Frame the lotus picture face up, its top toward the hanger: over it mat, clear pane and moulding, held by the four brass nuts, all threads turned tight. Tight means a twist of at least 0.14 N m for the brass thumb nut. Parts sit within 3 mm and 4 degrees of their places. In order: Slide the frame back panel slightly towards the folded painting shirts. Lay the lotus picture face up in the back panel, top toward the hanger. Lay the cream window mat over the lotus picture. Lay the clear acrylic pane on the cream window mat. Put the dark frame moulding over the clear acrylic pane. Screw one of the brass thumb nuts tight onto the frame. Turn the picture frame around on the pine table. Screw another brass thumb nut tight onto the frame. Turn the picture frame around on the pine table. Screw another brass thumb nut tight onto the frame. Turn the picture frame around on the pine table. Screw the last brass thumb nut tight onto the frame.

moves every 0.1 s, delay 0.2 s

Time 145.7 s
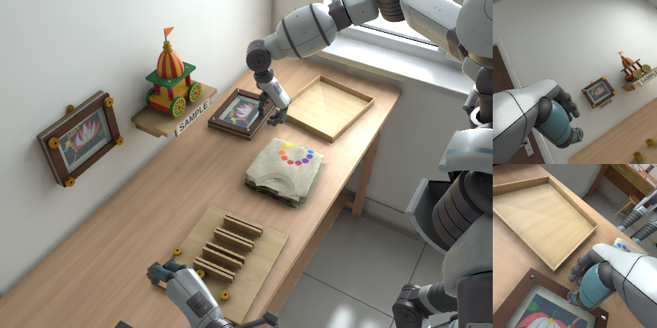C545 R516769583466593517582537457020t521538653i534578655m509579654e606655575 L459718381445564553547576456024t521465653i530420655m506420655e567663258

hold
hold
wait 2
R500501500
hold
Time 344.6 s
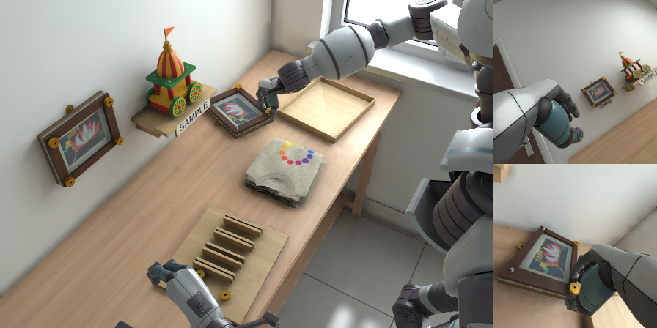C545 R517766588497600506462494592038t522528653i534587654m509587655e636674581 L459718381445564553547577456024t521465653i530420655m506420655e567664258

R497487501498495499500t500490500i500511500m500511500
R496488501498493499500t500489500i500511500m500511500
R494487503498492499500t500488500i500511500m500511500
R492487504497491499500t500488500i500511500m500511500e502488502
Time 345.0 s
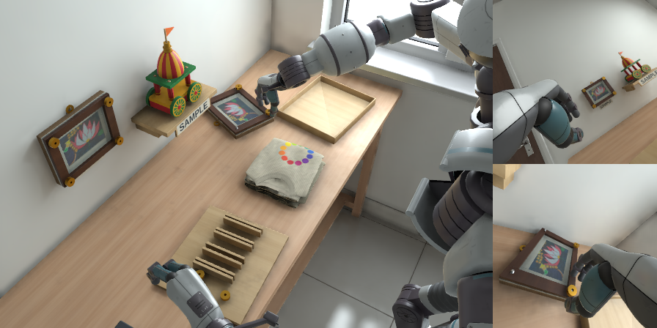C545 R517763588498600504458496591052t521522653i534594655m509594655e637672581 L459718381445564553547577456024t521465653i530420655m506420655e567664258

R489490504498489499500t500488500i500511500m500511500
R487494505499487500500t500488500i500511500m500511500
R486498505499487500500t500489500i500511500m500511500
R486499506500487500500t500489500i500511500m500511500
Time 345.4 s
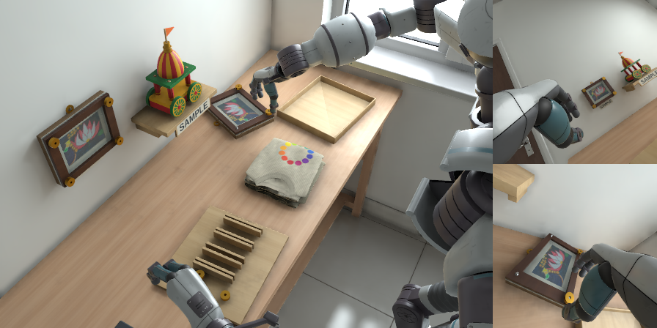C545 R514758589500600501446499584080t521508653i534608655m509608655e638668582 L459718381445564553547577456024t521465653i530420655m506420655e567663258

R485500505500487500500t500489500i499507501m500511500
R485501505500488501500t500489499i500510499m500511500
R486501505500488501500i500508499m500508500
R487502505500487501500
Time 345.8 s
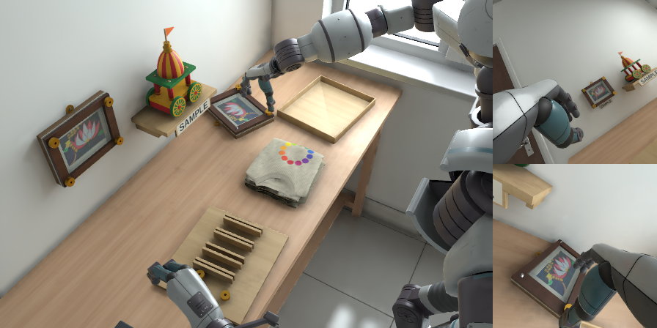C545 R508757591501600500430500572108t521493653i534622655m509622655e636668582 L459718381445564553547576456024t521465653i530420655m506420655e567664258

R487502505500487501500e493496500
R487503505500488501500
R487503505500488501500
R487504505500488501500
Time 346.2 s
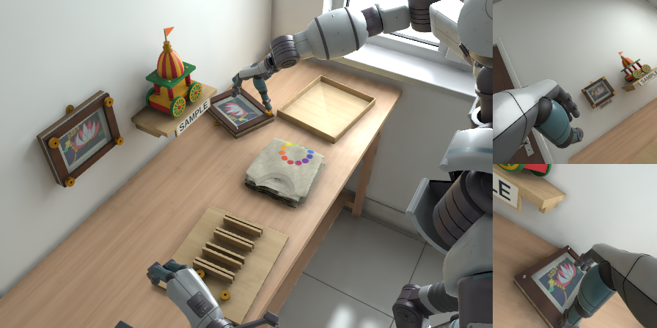C545 R502758594500600501418500558119t521487652i534629654m509630655e633667582 L459718381445564553547576456024t521465653i530420655m506420655e567664258

R488503505500488501500
R489503504500489501500
R491503503500490500500
R493503503500492500500
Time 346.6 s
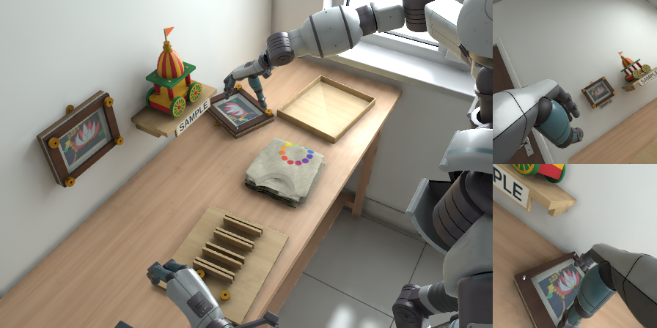C545 R496760595499600501409499542119t521486652i534628654m509630655e629667581 L459718381445564553547576456024t521465653i530420655m506420655e567664258

R494502503500494501500
R495501502500495501500
hold
hold
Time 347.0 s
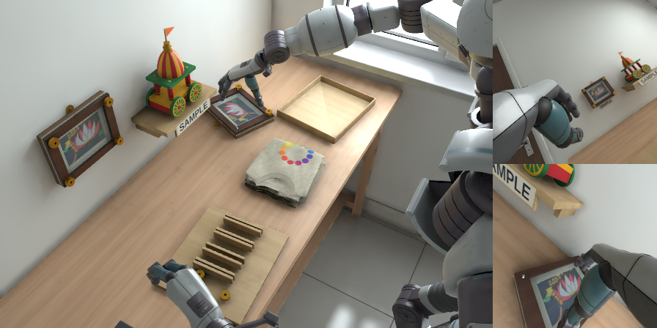C545 R493761597498600501405498530119t521486652i534628654m509630655e626667580 L459718381445564553547576456024t521465653i530420655m506420655e567664258

hold
hold
R500505500
R499510499e496501499
R499516499
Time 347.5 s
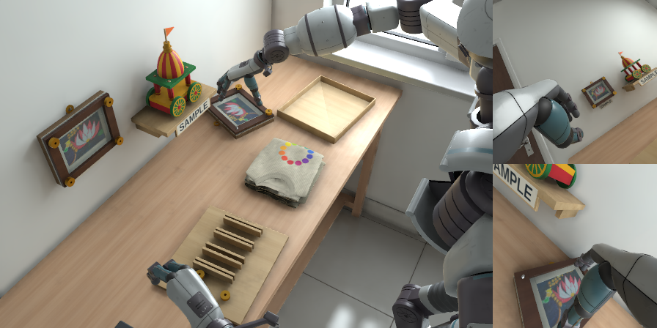C545 R492761597498600501404498528119t521486652i534628654m509630655e625668580 L459718381445564553547577456024t521465653i530420655m506420655e567664258

R499518498500499500500
R502516496500496500500
R503510494500492500500
R503504492500487500500
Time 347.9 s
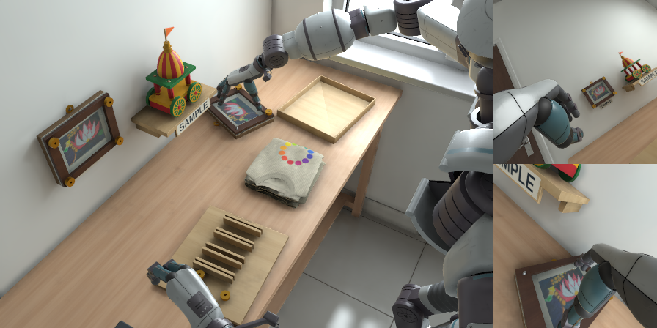C545 R492767596498600500404498527119t521486652i534628654m509630655e623670579 L459718381445564553547576456024t521465653i530420655m506420655e567664258

R503503489500484500500
R502501489500483500500
R500501490500482500500i501503499e499506498
R500500492500482500500t499498500
